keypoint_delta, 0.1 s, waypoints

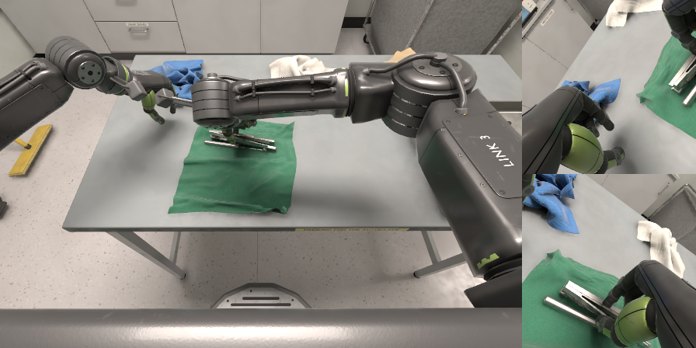R -63 470 402, -1 100 0, 23 0 97, 3, tips 15 35 124, 16 60 125, 6 45 63, -10 42 56, -22 42 51. L -232 451 454, 1 100 0, -52 0 -85, 13, tips 15 -27 124, 15 -67 126, 6 -43 74, -10 -41 66, -22 -39 60. Base. Head 0 58. Camera 1326, 0 85 53, 100 0 0

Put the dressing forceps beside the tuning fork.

R500499500498500491502500508t500493500i500507500m500500502r500499502l500499501 L501500500497499495502499503t500500500i500500500m500500500r500500499l501500500 B500499500 E499498
